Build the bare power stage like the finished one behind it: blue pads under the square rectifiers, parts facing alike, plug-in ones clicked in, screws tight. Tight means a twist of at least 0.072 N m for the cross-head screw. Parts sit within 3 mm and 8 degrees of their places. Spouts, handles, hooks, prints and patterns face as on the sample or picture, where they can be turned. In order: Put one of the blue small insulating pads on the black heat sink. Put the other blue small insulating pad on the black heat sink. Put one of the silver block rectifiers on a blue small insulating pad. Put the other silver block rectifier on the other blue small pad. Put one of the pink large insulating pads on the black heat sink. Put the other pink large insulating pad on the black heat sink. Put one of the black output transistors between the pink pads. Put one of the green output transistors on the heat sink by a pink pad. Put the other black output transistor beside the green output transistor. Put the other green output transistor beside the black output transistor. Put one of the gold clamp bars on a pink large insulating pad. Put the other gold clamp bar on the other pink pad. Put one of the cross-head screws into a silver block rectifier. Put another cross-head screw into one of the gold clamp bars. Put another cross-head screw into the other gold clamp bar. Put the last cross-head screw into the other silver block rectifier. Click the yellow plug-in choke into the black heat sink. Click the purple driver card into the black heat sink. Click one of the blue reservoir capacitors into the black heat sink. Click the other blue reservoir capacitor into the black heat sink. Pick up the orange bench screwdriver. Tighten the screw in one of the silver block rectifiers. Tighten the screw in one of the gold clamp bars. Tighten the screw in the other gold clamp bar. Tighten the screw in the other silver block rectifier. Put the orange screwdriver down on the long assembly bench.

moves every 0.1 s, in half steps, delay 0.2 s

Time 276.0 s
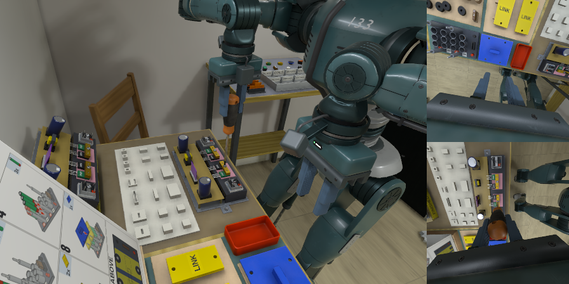C534 R514580400499600499580501561032e488533470 L544582332500600500465500594034e605535289

R500500500500392500500
R500498500500394500500
R500498500500394500500e500498500
R499500502502394501500
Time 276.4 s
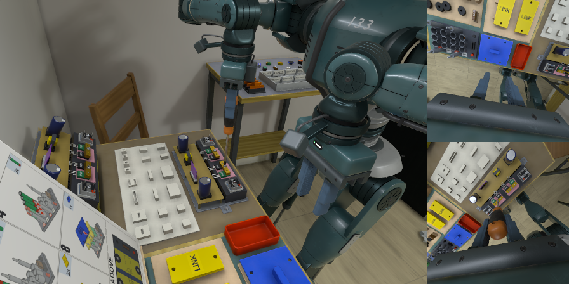C534 R514580400500600499511501599032e488535470 L544582332500600500465500594034e605535289

R499500502502394501500
R500500500500394500500
R500500500500392500500
R500500500500394500500
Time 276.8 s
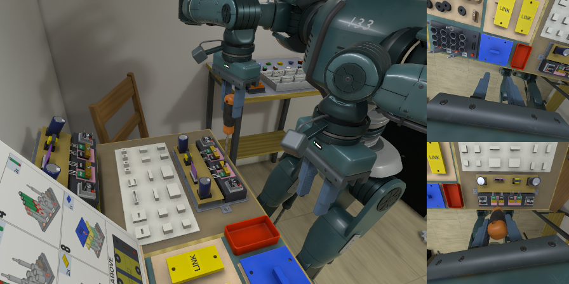C534 R514580400500600500435500576032e488535469 L544582332500600500465500594034e605535289

R500500500500394500500
R500500500500400500500
R500504500500438500500
R500508500500488500500
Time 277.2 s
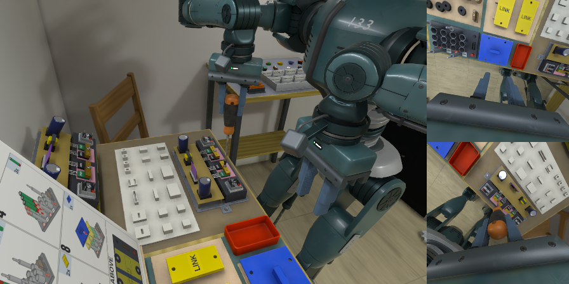C534 R514580400499600500400499506032e488537469 L544582332500600500465500594034e605535289

R500506500500542500500
R500506500500586500500
R500504500500606500500
R500504500500610500500
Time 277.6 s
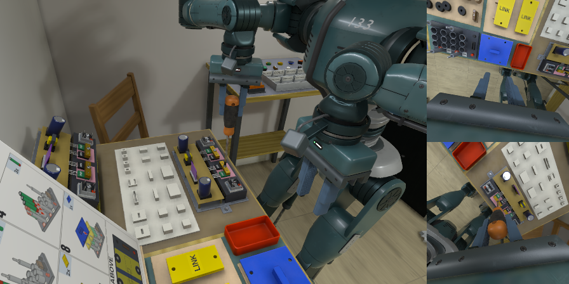C534 R514581400499600500401499511032e488538469 L544582332500600500465500594034e605535289

R500504500500610500500e499492504
R500504500500612500500
R500504500500610500500
R500504500500608500500
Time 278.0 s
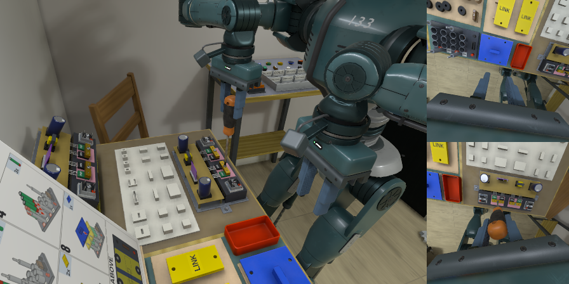C534 R514581400500600500441500581032e488537469 L544582332501600500465500594034e605534289

R500504500500610500500
R500504500500608500500
R500504500498610499500
R498504499498608499500e501490504
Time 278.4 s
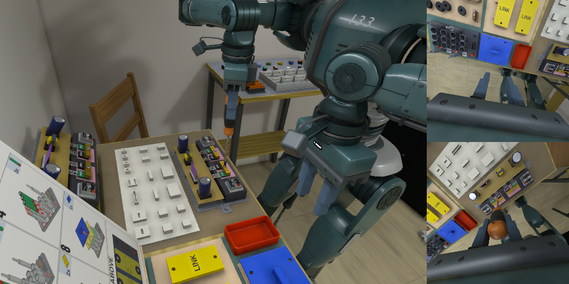C534 R514581400500600500518501598032e488536469 L544583332501600500465500594034e605534289

R498504499500608500500
R500504500500608500500
R500504500500610500500
R500504500500610500500
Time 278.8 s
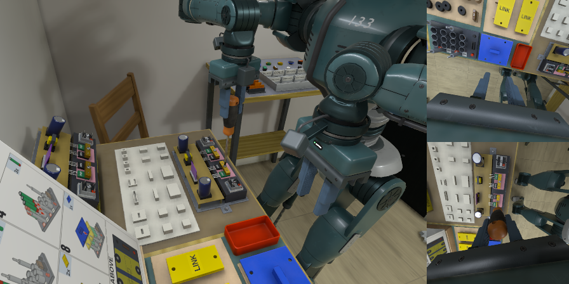C534 R514581400500600499584501554032e488534470 L544582332500600500465500594034e605534289

R500504500500608500500
R500504500500608500500
R500504500500608500500
R500504500500610500500
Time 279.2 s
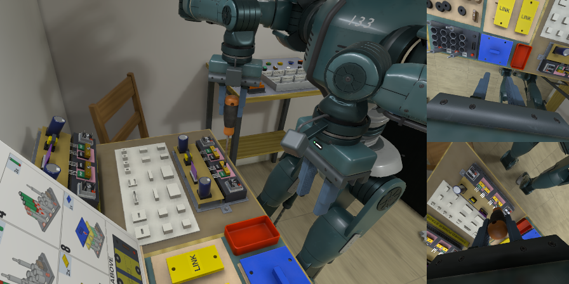C534 R514581400499600499597501475032e488533470 L544582332500600500465500594034e605534289

R500504500500610500500
R500504500500608500500
R499504502500608500500
R499504502500602500500e501486504
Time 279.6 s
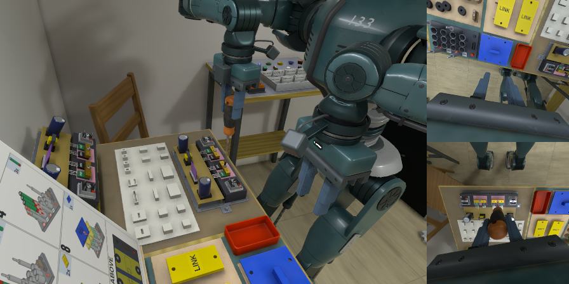C534 R514581400499600499547500412032e488532470 L544582332500600500465500594034e605534289

R500504500500564500500
R500504500
R500504500499504502500
hold
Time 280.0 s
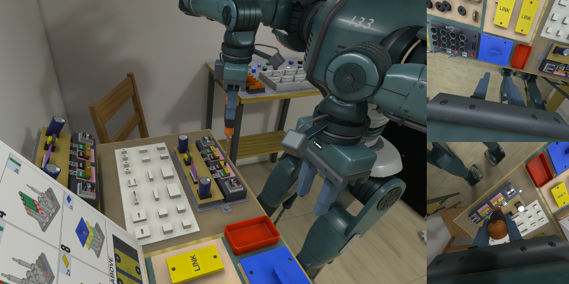C534 R514581400499600500491500400032e488529470 L544582332500600500465500594034e605534289

R498504499500500500500
hold
hold
R500500500499494502500
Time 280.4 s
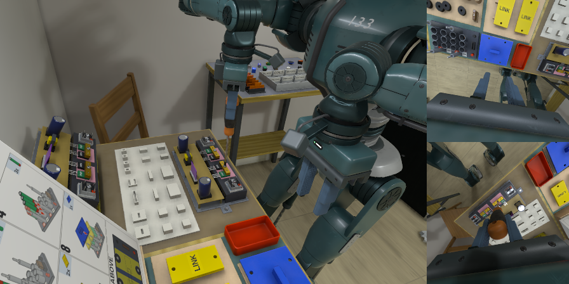C534 R514581400499600500490499400032e488529470 L544582332500600500465500594034e605534289

R500494500499482502500
R500494500500446500500
R498496499500410500500
R500500500500396500500
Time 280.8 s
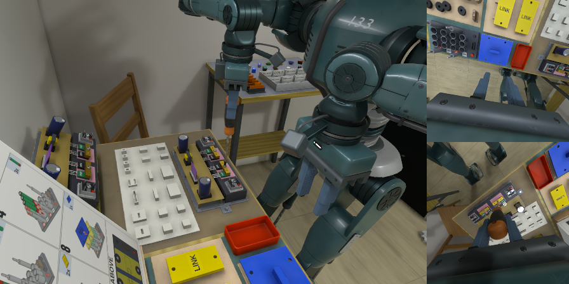C534 R514580400498600499501499400032e488529470 L544583332501600500465500594034e605535289

R500500500500394500500
R500500500500394500500
R500500500500394500500
R500500500500392500500
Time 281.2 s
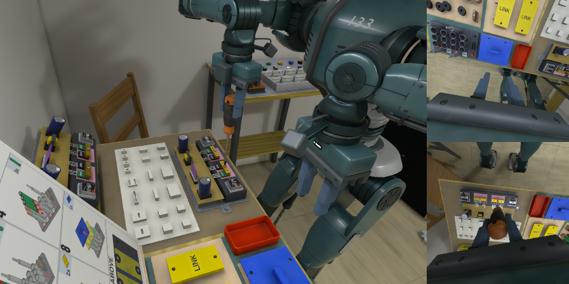C534 R514580400499600499571500430032e488531470 L544582332500600500465500594034e605534289

R503500499500392500500
R503498499500392500500
R500498500500394500500
R500500500500394500500
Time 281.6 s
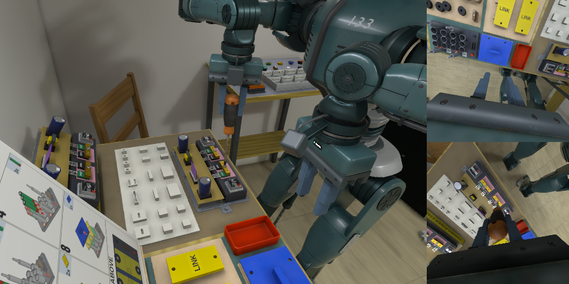C534 R514580400499600498600501504032e488534470 L544582332500600500465500594034e605534289

R500500500500392500500
R500500500500392500500e500500500
R500500500500394500500
R499500502500394500500
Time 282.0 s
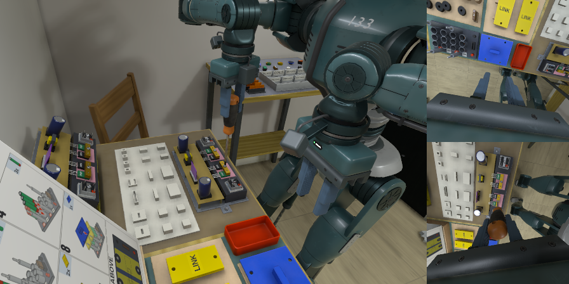C534 R514580400500600499566501575032e488535470 L544582332500600500465500594034e605534289

R499500502500394500500
R500500500500394500500
R500500500500394500500
R500500500500394500500
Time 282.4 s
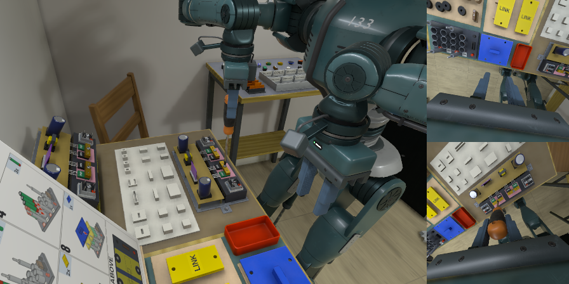C534 R514580400500600499490501600032e488536470 L544582332500600500465500594034e605535289

R500498500499394502500
R500498500499392502500
R500500500502392501500
R500500500502394501500
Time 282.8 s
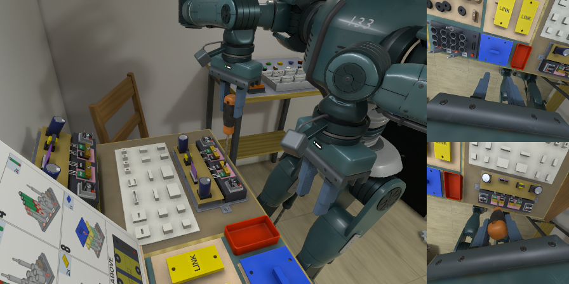C534 R514580400499600499422500562032e488538469 L544582332500600500465500594034e605535289

R500500500500400500500
R499506502500438500500
R499510502500486500500
R500506500500542500500e499492502
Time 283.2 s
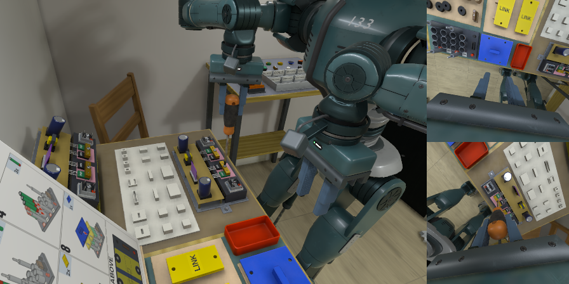C534 R514580400499600500400499492032e488539468 L544582332500600500465500594034e605535289

R500506500500586500500
R500504500500606500500
R500504500500608500500
R500504500500610500500
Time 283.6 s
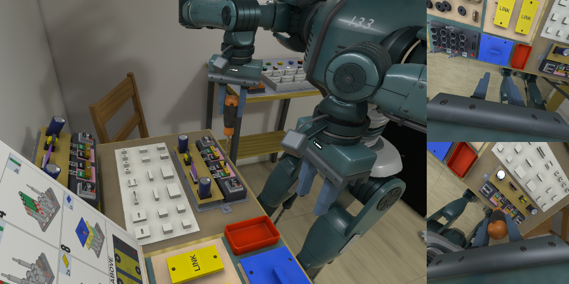C534 R514581400499600500405499531032e488538469 L544583332500600500465500594034e605535289

R500504500500612500500
R500504500500610500500
R500504500500610500500
R500504500500610500500
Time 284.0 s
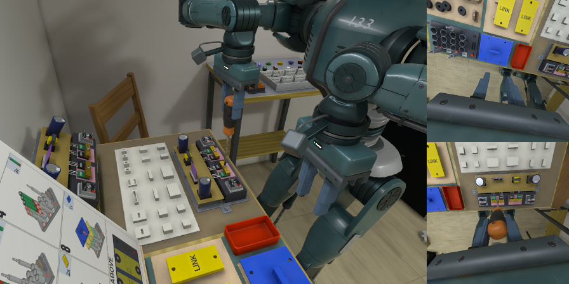C534 R514581400500600500458500591032e488537469 L544582332500600500465500594034e605535289

R500504500500612500500
R498504499500610500500
R498504499500610500500
R500504500500612500500
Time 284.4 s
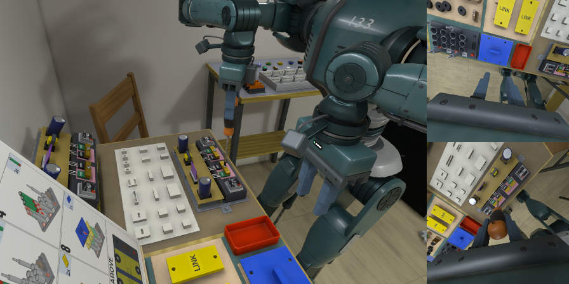C534 R514581400500600499537501593032e488537469 L544582332500600500465500594034e605535289

R500504500499610502500
R500504500500610500500
R498504499500610500500
R497504501500608500500
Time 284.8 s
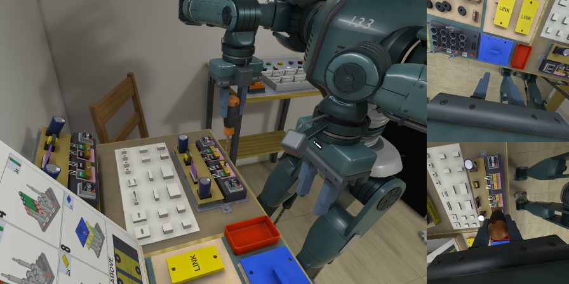C534 R514581400499600499593501536032e488536469 L544582332500600500465500594034e605535289

R497504501500610500500
R500504500499610502500
R500504500499612502500
R500504500500612500500
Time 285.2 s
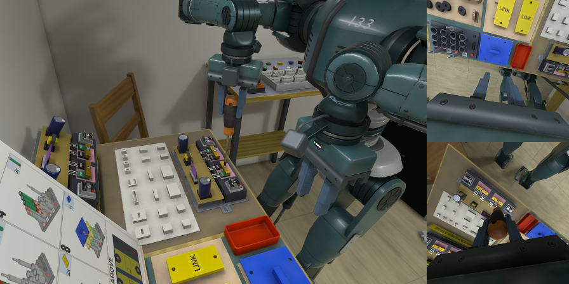C534 R514581400499600499590500457032e488535470 L544582332500600500465500594034e605535289

R497504501500610500500
R499504502500608500500e501486503
R499504502500602500500
R500500500500560500500
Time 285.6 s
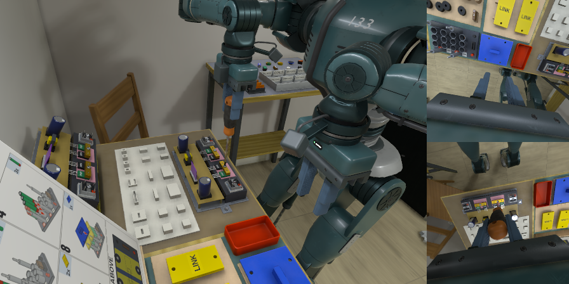C534 R514581400499600499530500404032e488534470 L544582332500600500465500594034e605535289

R500494500500506500500
R500494500500452500500
R500496500500414500500
R500500500500398500500
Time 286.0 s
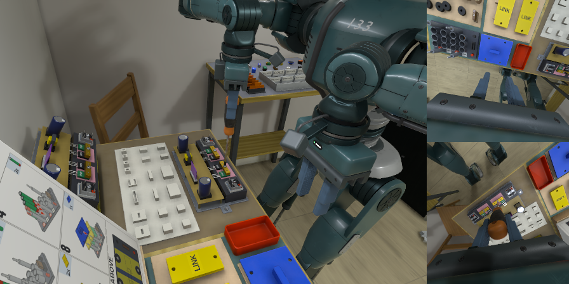C534 R514580400498600499503499400032e488531470 L544582332500600500465500594034e605535289

R501500498500394500500
R501500498499392502500
R500500500499394502500
R500500500500394500500
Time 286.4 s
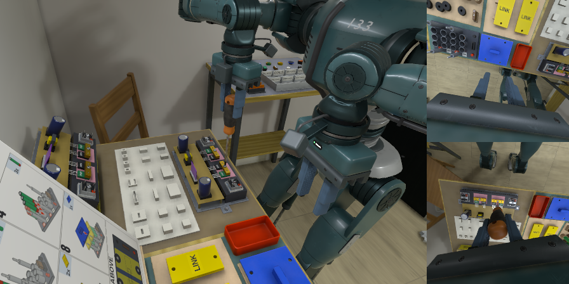C534 R514580400499600499572500430032e488533470 L544582332500600500465500594034e605535289

R500498500501394498500
R500498500500392500500e500500500
R502500501500394500500
R502502501500392500500
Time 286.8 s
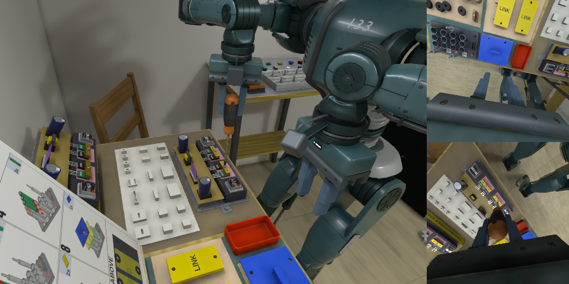C534 R514580400499600498600501504032e488535470 L544582332501600500465500594034e605535289

R500500500500392500500
R500498500500394500500
R500500500500394500500
R500500500500394500500
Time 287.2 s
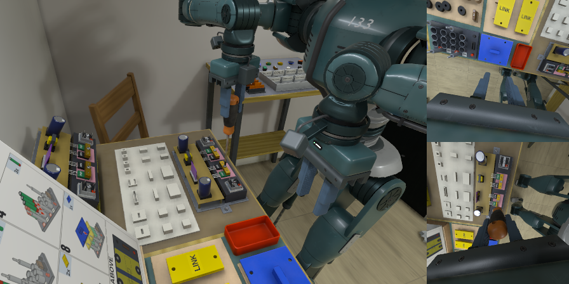C534 R514580400500600499566501575032e488536470 L544583332501600500465500594034e605535289

R500500500500392500500
R499500502500392500500
R499500502499394502500
R500500500499394502500
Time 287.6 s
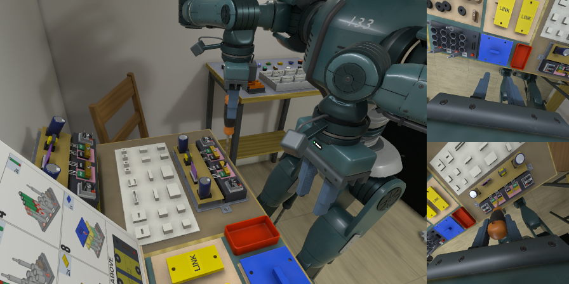C534 R514580400500600499491501600032e488538469 L544582332500600500465500594034e605535289

R500500500502394501500
R500498500502392501500e499494497
R500498500500394500500
R500500500500394500500
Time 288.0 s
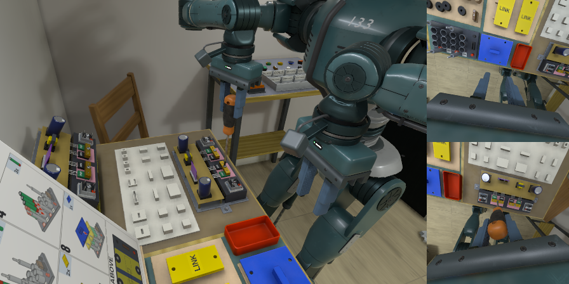C534 R514580400499600500421499562032e488539469 L544582332500600500465500594034e605535289

R500500500500402500500
R500500500500436500500
hold
hold
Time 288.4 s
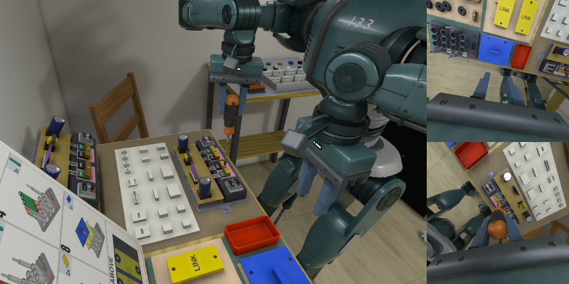C534 R514580400499600500400499493032e488539468 L544582332500600500465500594034e605535289

hold
R500504500
R500508500500506500500
R500506500500544500500
R500506500500586500500
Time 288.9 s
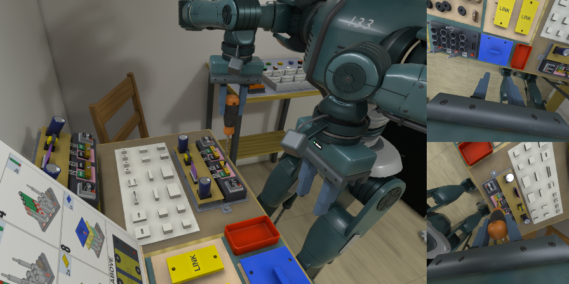C534 R514581400499600500401499489032e488539469 L544582332500600500465500594034e605535289

R500504500500606500500
R500504500500608500500
R500504500500608500500
R500504500500608500500
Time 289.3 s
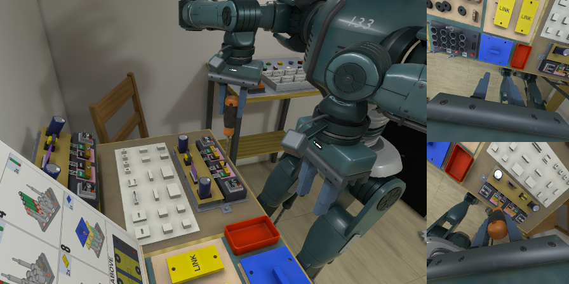C534 R514581400499600500409499541032e488539469 L544582332500600500465500594034e605535289

R500504500500608500500
R500504500500610500500
R500504500500610500500
R500504500500610500500
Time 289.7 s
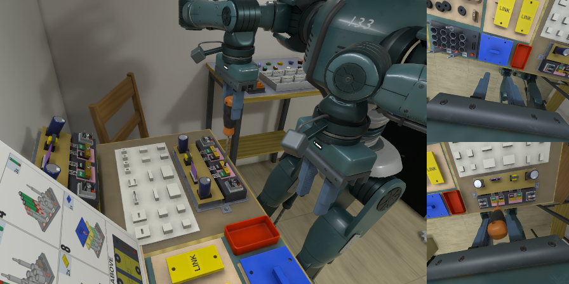C534 R514581400500600500467500594032e488539469 L544582332500600500465500594034e605535289

R500504500500610500500
R500504500500610500500
R498504499500610500500
R498504499500608500500
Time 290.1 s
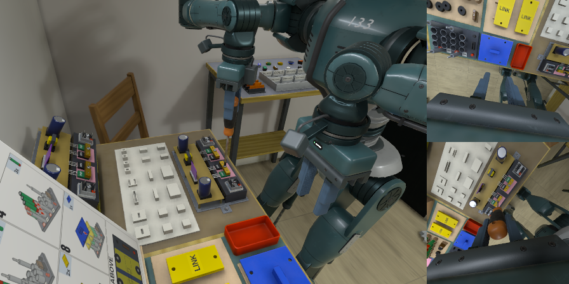C534 R514581400500600499547501588032e488538469 L544582332500600500465500594034e605535289

R499504502500608500500
R499504502500610500500e499492504
R500504500500608500500
R500504500500608500500
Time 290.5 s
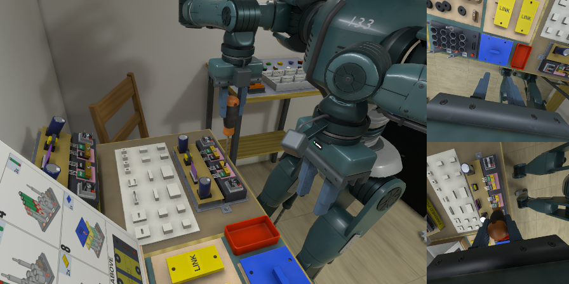C534 R514581400499600499597501526032e488537469 L544582332500600500465500594034e605535289

R500504500500608500500
R499504502500610500500
R499504502500608500500
R499504502500608500500
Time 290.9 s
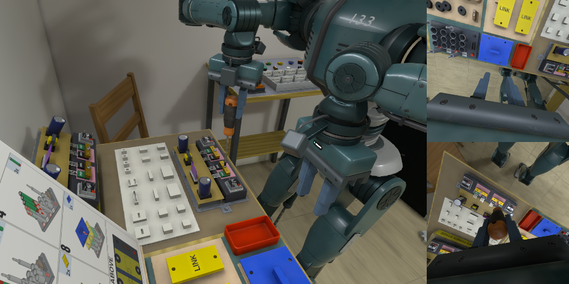C534 R514581400499600499585501447032e488536469 L544583332501600500465500594034e605534289

R500504500500608500500e500492500
R500504500500600500500 Le500506500
R500500500500556500500e500492500
R500494500500504500500 Le500502500
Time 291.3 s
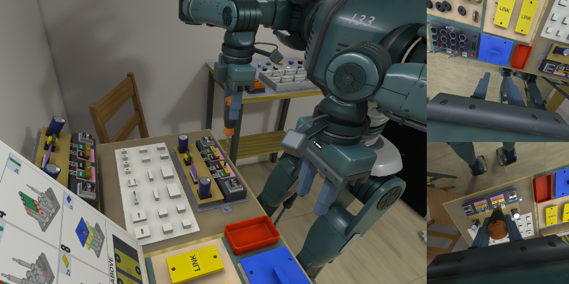C534 R514581400498600499518499402032e488535470 L544582332500600500465500594034e605534289

R500494500500452500500
R500496500500412500500
R498498499500396500500
R500500500500394500500
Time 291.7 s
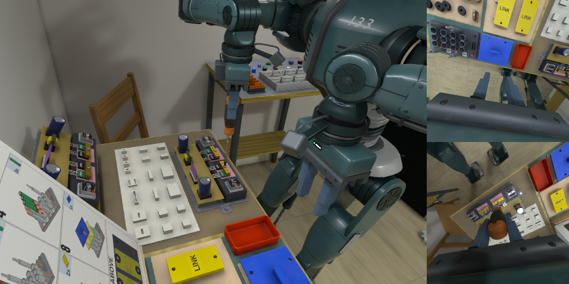C534 R514581400498600499510499400032e488535469 L544583332501600500465500594034e605534289

R500500500500392500500
R501500498500394500500
R501500498500394500500e500498500
R500500500500394500500
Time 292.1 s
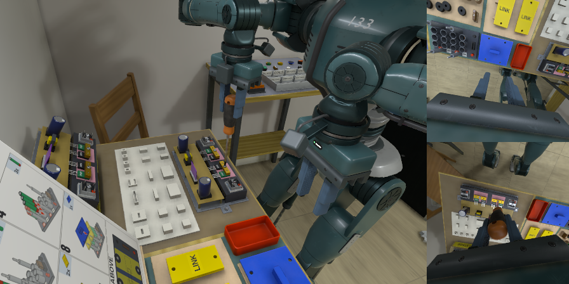C534 R514580400499600499579500438032e488536470 L544582332500600500465500594034e605534289

R499498502500394500500
R502498501500394500500
R502500501500394500500
R500500500500394500500
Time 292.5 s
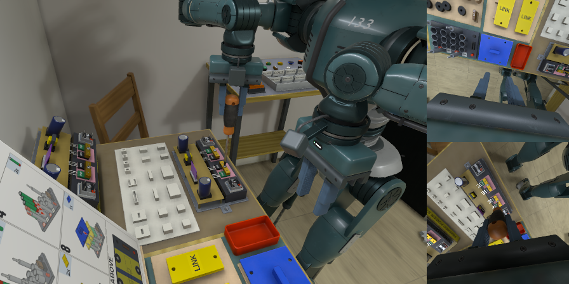C534 R514580400499600499599501514032e488536470 L544582332501600500465500594034e605534289

R500500500500392500500
R500500500500392500500
R500500500500394500500
R500500500500394500500
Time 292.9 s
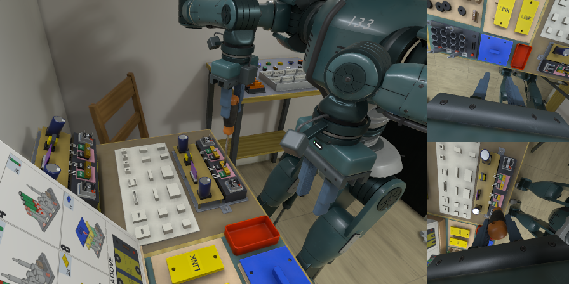C534 R514580400500600499558501582032e488538469 L544582332500600500465500594034e605534289

R500500500500392500500
R500500500500392500500
R500500500502394501500
R499498502502394501500e498482499
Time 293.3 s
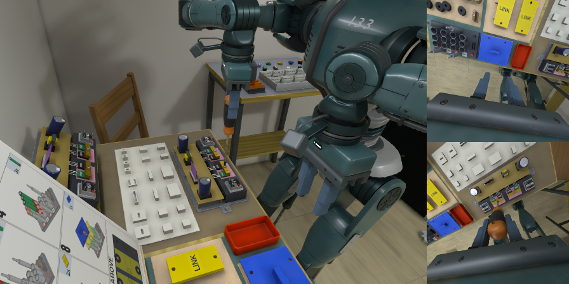C534 R514580400500600499480501598032e488539469 L544582332500600500465500594034e605534289

R499498502500394500500e500468506
R500500500500392500500
R500500500500394500500
R500500500500402500500
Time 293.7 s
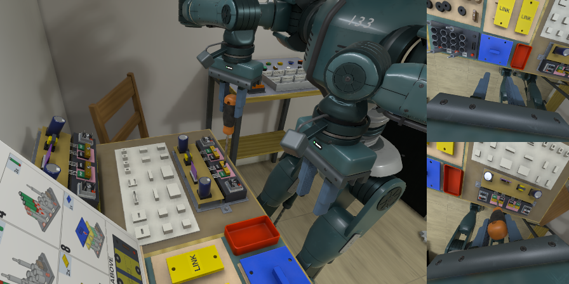C534 R514580400499600500415499553032e488536469 L544583332501600500465500594034e605534289

R499506502500440500500
R500508500500486500500
R500506500502538501500
R500506500502580501500
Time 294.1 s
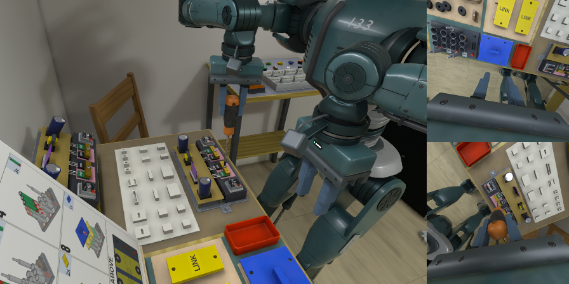C534 R514581400499600500400499490032e488537469 L544582332500600500465500594034e605535289

R499504502500600500500
R499504502500604500500
R500504500500604500500
R500504500500604500500
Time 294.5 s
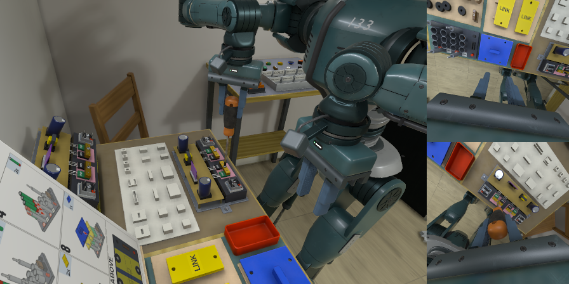C534 R514581400499600500407499537032e488537469 L544582332500600500465500594034e605535289

R500504500500602500500e499492502
R500504500500602500500 Le500498500
R500504500500602500500e499494502
R500504500500602500500 Le500506500
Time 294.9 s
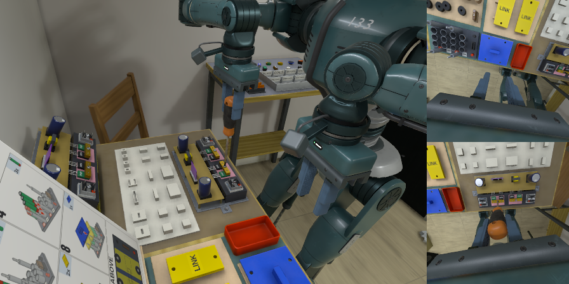C534 R514581400500600500460500592032e488536469 L544582332501600500465500594034e605534289

R498504499500602500500e501490503
R500504500500602500500 Le500504500
R500504500500602500500
R500504500500600500500
